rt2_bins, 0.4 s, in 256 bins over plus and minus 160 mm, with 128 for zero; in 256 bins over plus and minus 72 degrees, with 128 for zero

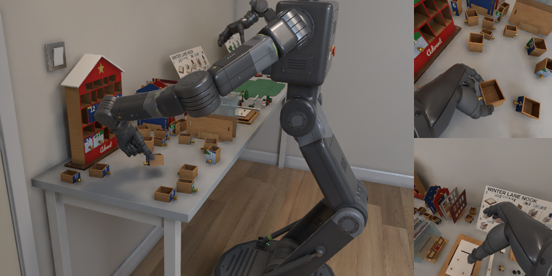R 382 -460 338, 0 50 -86, 100 0 0, 96, tips 15 -12 123, 21 106 124, 4 106 125, -13 107 122, -28 104 102. L 411 316 62, -61 -18 -78, -62 72 32, 35, tips 15 -12 124, 16 -80 125, 6 -44 66, -10 -40 59, -21 -40 53. Base. Camera -179 1388 587, 32 -88 -35, -94 -35 3

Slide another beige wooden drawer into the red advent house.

0 128 128 128 128 128 128 0 128 128 128 128 128 128 128 128 128 128 128 128 128 128 128 146 131 134 159 118 176 201 128 128 128 128 128 128 128 127 126 128 128 128 128 128 127 128 128 128
